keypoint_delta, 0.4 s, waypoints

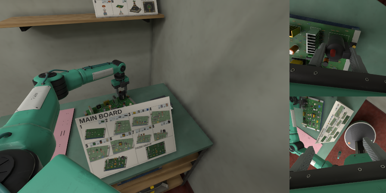R 118 -59 308, -13 98 15, 86 19 -48, 110. L -164 572 711, -1 100 0, 81 0 59, 51. Base. Camera 1440, 0 65 76, 100 0 0

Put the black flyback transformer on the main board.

R500500499 L500507500492500494508500506
